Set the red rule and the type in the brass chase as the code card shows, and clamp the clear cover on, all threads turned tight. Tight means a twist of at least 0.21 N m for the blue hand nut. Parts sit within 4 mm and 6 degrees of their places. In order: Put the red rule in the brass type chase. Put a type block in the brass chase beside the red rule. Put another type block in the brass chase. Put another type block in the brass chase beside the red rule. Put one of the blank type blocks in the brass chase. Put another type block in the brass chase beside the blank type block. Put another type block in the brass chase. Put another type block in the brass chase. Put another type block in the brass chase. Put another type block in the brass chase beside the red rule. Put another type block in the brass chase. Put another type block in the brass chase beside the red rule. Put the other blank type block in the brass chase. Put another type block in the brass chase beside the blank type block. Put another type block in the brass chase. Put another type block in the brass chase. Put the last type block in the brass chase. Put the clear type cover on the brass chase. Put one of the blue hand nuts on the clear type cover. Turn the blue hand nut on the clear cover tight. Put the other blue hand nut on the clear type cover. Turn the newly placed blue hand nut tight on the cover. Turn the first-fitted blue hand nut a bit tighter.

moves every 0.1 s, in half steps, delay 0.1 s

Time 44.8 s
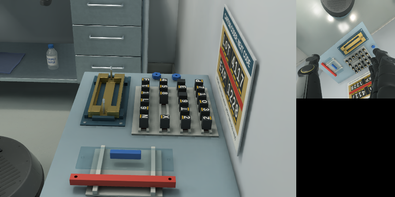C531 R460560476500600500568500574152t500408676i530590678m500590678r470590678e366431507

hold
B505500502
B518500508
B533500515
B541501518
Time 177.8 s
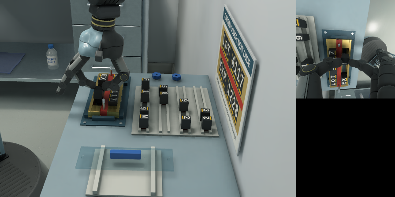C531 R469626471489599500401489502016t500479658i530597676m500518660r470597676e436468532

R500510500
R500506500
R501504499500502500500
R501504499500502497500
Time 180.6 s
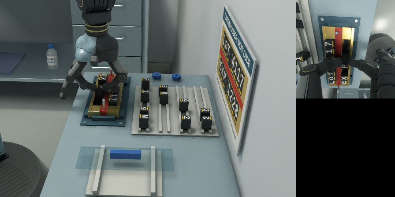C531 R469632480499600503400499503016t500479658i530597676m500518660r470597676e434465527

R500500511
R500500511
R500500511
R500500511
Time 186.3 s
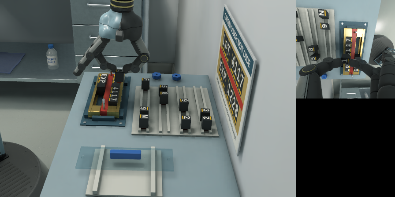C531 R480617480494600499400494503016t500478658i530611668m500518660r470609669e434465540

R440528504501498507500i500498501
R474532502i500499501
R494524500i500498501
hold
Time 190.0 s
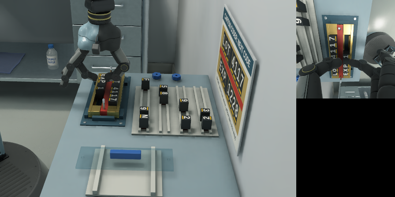C531 R472624481498600503400498508018t500478658i530603672m500519661r470611668e432462533

R604492447499562496500i500512491r500506495
R607500444499564493500i500510493r500513489
R607502444500564492500i500507495e541564488
R607500444500564492500e540566481
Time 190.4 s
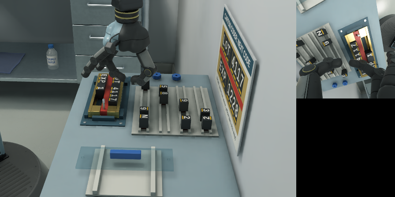C531 R493621470502600502413500550017t500479658i530621660m500519660r470614666e440473536

R607502444502564490500i500501499r500505496
R609502446502564490500r500504496
R606502446503562492500r500503498
R606502446504562490500i500502498
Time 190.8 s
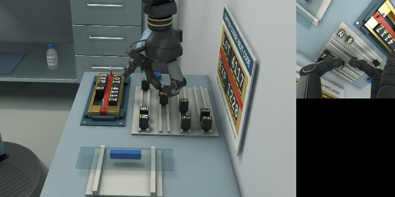C531 R516621459507600501446503584017t500479658i530623659m500519660r470623658e448488532

R600504446504560490500
R586510454504550490500r500499501
R569518465503540492500
R540526478502524493500
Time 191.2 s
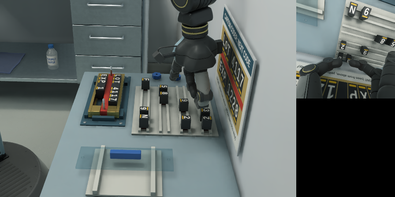C531 R536621448512599501485501599017t500479658i530622660m500519660r470624658e454506523

R514530489
R502520496500502497500
hold
hold
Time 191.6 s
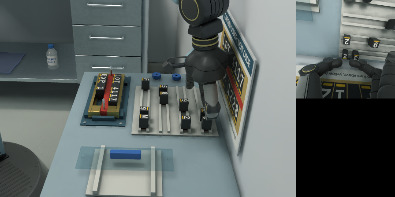C531 R542627445514599500496500600017t500479658i530622660m500519660r470624657e456513520

hold
R500510497
R500522494500498497500
R500526494
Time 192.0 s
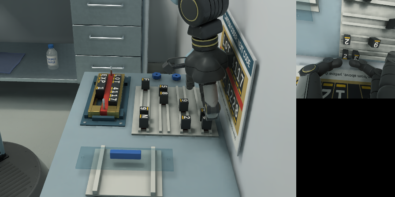C531 R542627445515599500496500600017t500479658i530622660m500519660r470624657e456513520

R500520497500498500500
R500514500
R499510499
R499504499
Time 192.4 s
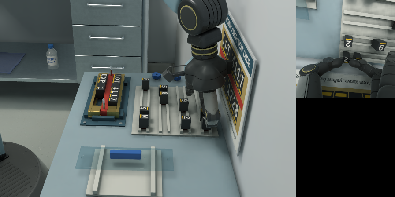C531 R542632445515599500495500600017t500479658i530622660m500519660r470624657e456516518

hold
hold
Rt500501500m500500501
R499504499t500505500m500496501
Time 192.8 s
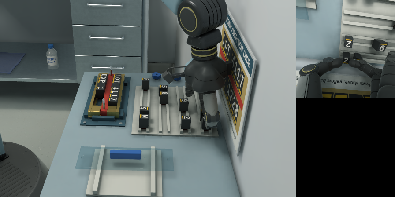C531 R542632445515599501495500600017t500479658i530622660m500519659r470624657e456516518

R500506500
Rm500496501
Rt500501499i500502498m500499500
R500500500t500502497i500500499m500497498r500498502
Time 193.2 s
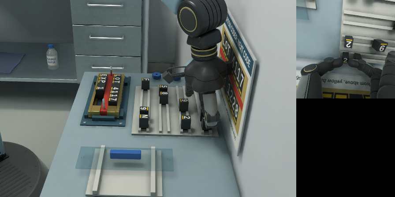C531 R542632444515599501495500600012t500481659i530622660m500516660r470624657e456516518

R500484500t500504497i500496503m500494497r500493506
R496460501497498500500i500493506r500490508
R481430507496480501500t500505498i500493505m500493497r500491507
R466418513494460503500t500505497i500495504r500492506e480418517
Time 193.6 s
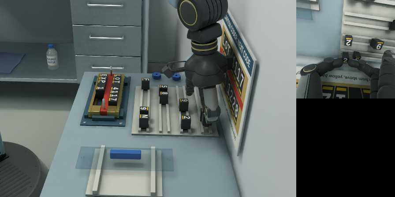C531 R541627445515599500493501600013t500481658i530614666m500516659r470617663e456514519

R450442520493440504500i500496503r500492505e473410512
R439476526491428505500i500494504r500492505e474424511
R434498530490422507500i500497502r500492505e477436514
R434500530491420508500r500492505
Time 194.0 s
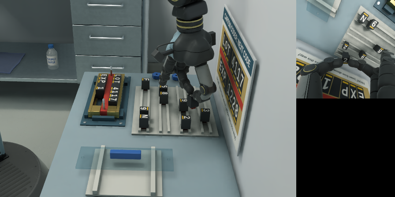C531 R530617449513599500450506586013t500481658i530608670m500517660r470608670e451497522

R431498530491418508500i500499501m500492496r500492505
R430498528493416507500
R430498531494416508500
R429498530494414508500i500501499r500499500
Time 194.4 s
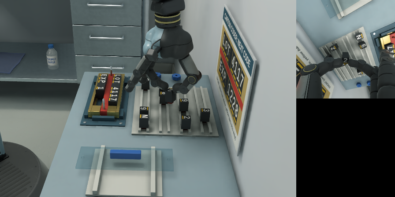C531 R516617456509600500410508542013t500481658i530607671m500517660r470600675e446484524

R427500531494412508500
R426500532497410508500e462442484
R421500534498408510500i500497501r500498501
R419500534500404508500i500495503r500497501
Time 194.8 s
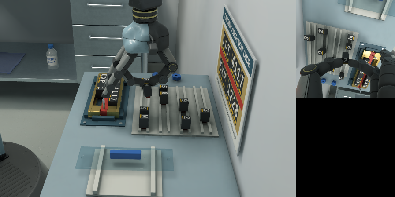C531 R501617463503600500403503478013t500481658i530607670m500517660r470599675e439472523

R416500536500400508500
R417498538501400510500i500494503r500498501
R417498535503400509500i500497502r500498501
R421502534503404509500
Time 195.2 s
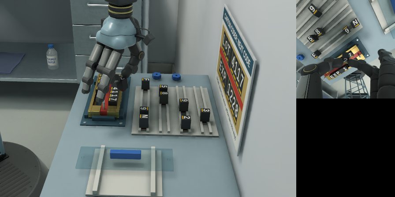C531 R483617470498600500442499418013t500481658i530601674m500517660r470596676e429460519

R430506528504416507500i500498501r500499500e476476495
R444514526504434507500i500500499e495492515
R469524516503460506500e512510521
R486528505503484503500t500505498i500499500e521520519
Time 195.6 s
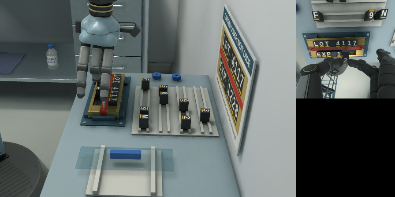C531 R469619476494600499495499400013t500481658i530599675m500517660r470594676e424454517

R497518500i500496502
hold
R500498500
hold
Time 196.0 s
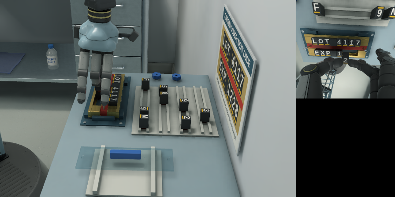C531 R469622476493600500498500400012t500481658i530597676m500516660r470595676e427457520

R500502500i500498500
R500506500499500501500t500504498m500494498
R497510500499498501500t500503498i500501499m500495498r500502499
R497510500i500505498m500496498r500505498
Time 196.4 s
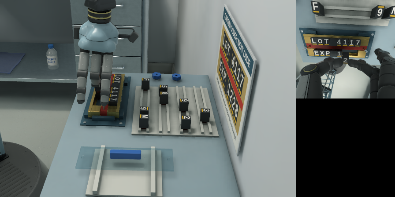C531 R469623476493600500498500400012t500481659i530594676m500516660r470595676e427458520

R497510500497498500500i500507497r500507497e508508511
R497512500i500509496m500497498r500508496e511510514
R500512503t500502499i500508496r500508496e511510512
R499512499i500508496r500507496e508510506
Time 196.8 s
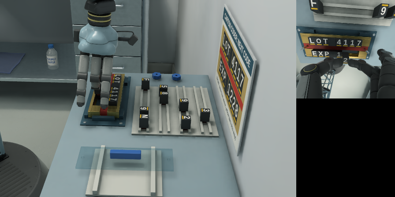C531 R468626477493600498499498400013t500481658i530602673m500517660r470602673e429459521

R499510499i500506496r500506496e508510506
R499510501i500505497r500505497e510510507
R499508501r500504497e510510510
R497506500i500503498r500503498e508508511
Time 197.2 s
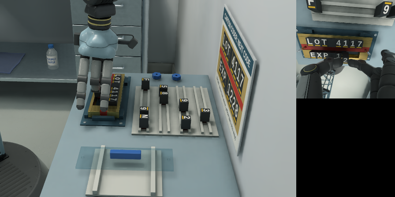C531 R468628477493600498500498400013t500481658i530610669m500516660r470609668e431461523

R499504499e508510514
R501506499500500506500r500502499e518520524
R503510500501500513500i500501499e528534532
R506508500501500516500e529538530
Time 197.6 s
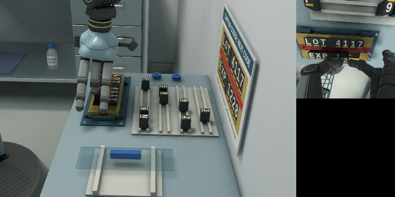C531 R468629476490599499499499400013t500481658i530612667m500516660r470612667e433464526

R506508500504500513500e525534523
R501506501504500507500
R501506504504500502500
R500504503503500500500
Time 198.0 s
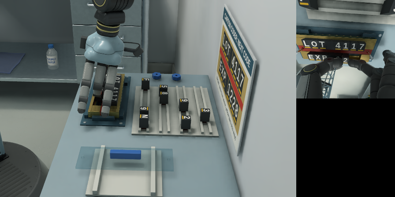C531 R469631477483598501499501400013t500481658i530612667m500516660r470613667e438470531

R500502500
hold
hold
hold
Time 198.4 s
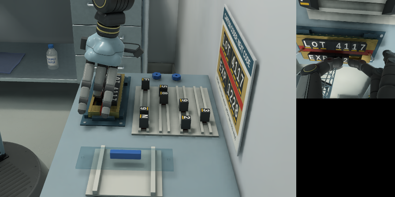C531 R469631477483598502499502400013t500481658i530612667m500517660r470613667e438471530

Rt500501499m500499499
R500498500t500501500m500499500
R500496500t500499500m500501500
R500490500
R500472500t500498500m500502500
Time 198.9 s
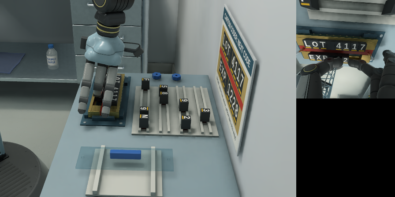C531 R469631477483598502499502400013t500481658i530612667m500517660r470613667e438471530

R507456496500506500500t500496500i500505496m500504500r500505496e488484525
R536452480496528498500i500509494r500508494e503506538
R570462463490552496500i500510493r500510493
R594480451487570495500i500507494r500508494
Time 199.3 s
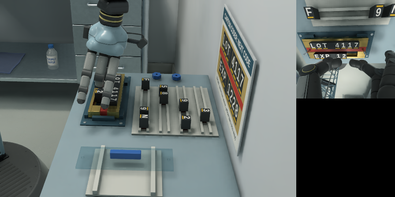C531 R474622474484599502486500401020t500477658i530619662m500520660r470618663e437469534

R600494443487576493500i500503497
R605500441489578491500i500503497r500502498
R604500441489578491500
R603500443489580491500
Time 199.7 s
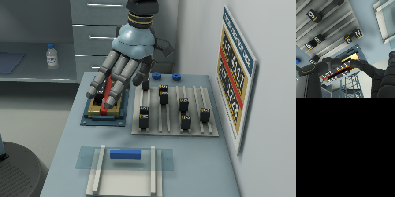C531 R495621463489599501436494424021t500477658i530624658m500521660r470624658e445481536

R604502444490580490500
R602502444492576489500
R595504445495572489500
R582510455496562490500
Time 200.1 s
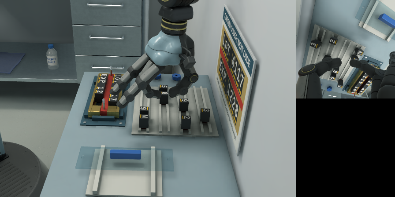C531 R517621451494600500404494471021t500477658i530624657m500521660r470624657e452499531

R564518463497550491500
R537526478499528493500
R514528489499512496500
R500520497
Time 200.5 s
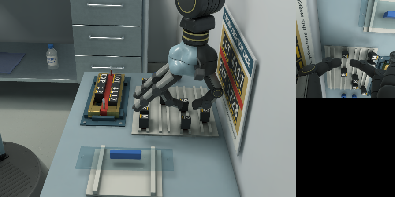C531 R528625445498600499400498501021t500477658i530624657m500521660r470624657e456511523

hold
hold
hold
hold
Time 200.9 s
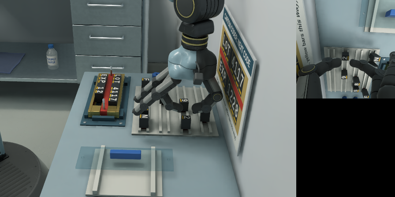C531 R528627445499600499400499502021t500477658i530624657m500521660r470624657e456513523

R500512503500496500500
R500522506501494499500
R498526504
R500520500
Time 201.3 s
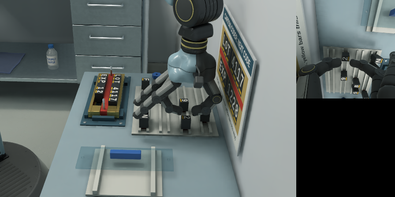C531 R528629445499600499400499499021t500477658i530624657m500521660r470624657e456514523

R500514500
R500510500
hold
hold
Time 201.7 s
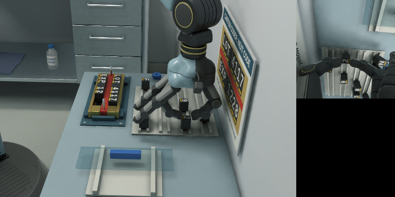C531 R528632445499600500400499499021t500477658i530624657m500521660r470624657e457516523

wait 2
R500502500t500502500m500499501
Rt500505500m500496501
R499502499m500495500
R499502499t500500499m500499500
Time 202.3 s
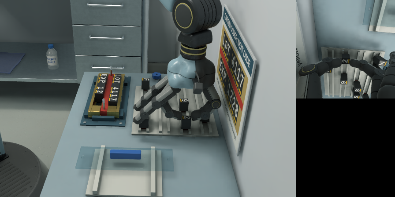C531 R528633445499600499400499499019t500478658i530624657m500520660r470625657e457516522

Rt500501499i500498502m500497498r500498502
R500502500t500501498i500493506m500496497r500493506
Rt500502499
R500496500i500492506r500493506
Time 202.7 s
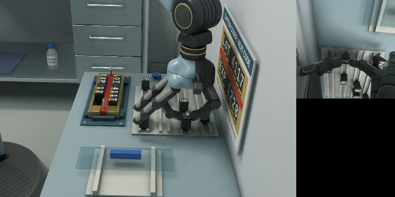C531 R528633445499600499400499499017t500479658i530623659m500519660r470624658e457516522

R500480500i500492506r500492506
R499458501i500492506
R483432508i500492505m500497499r500493505
R461420518499500501500i500494504r500493505
